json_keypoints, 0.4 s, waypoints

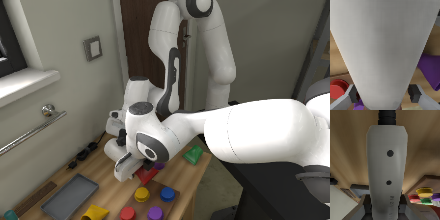R 583 -241 87, 35 24 -91, -66 75 -6, 37. L 571 -109 95, 4 -15 -99, -90 -44 3, 72. Camera 703 416 702, -34 -76 -56, -91 41 -1
{"right": {"points": [541.2, -269.2, 196.1, 601.6, -261.8, 88.8, 564.1, -219.4, 85.6]}, "left": {"points": [566.8, -91.7, 213.8, 530.1, -129.8, 96.6, 612.8, -88.8, 93.8]}}

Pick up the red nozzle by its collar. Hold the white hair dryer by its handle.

{"right": {"points": [541.1, -270.3, 196.8, 598.5, -258.6, 89.6, 567.6, -223.7, 87.0]}, "left": {"points": [566.0, -88.4, 227.2, 529.7, -126.5, 109.9, 612.2, -85.3, 107.2]}}
